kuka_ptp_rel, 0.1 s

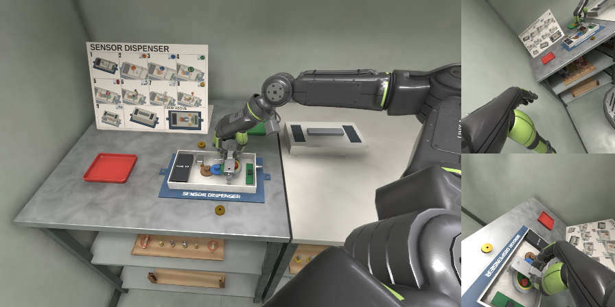R joints 110 77 -120 109 108 -44 -29, 442 -305 898, 2 0 -100, 64 77 1, 11, tips 15 34 124, 24 60 125, 6 60 125, -10 40 58, -21 40 53. L joints -18 69 71 122 107 -107 -7, 267 414 1075, 0 0 -100, -85 53 0, 96, tips 15 12 123, 21 -106 124, 4 -106 125, -13 -107 122, -28 -104 102. Torso joints 368. Base. Head -36 45. Camera 86 -47 1340, 57 -41 -71, -59 -81 0

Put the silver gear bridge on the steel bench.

R: PTP_REL {A1 -0.22, A2 -2.37, A3 0.44, A4 -1.18, A5 -0.54, A6 0.67, A7 2.52}
R: GRIP(0.0)
L: PTP_REL {A1 -0.02, A2 0.01, A3 -0.05, A4 -0.05, A5 -0.03, A6 0.04, A7 -0.05}
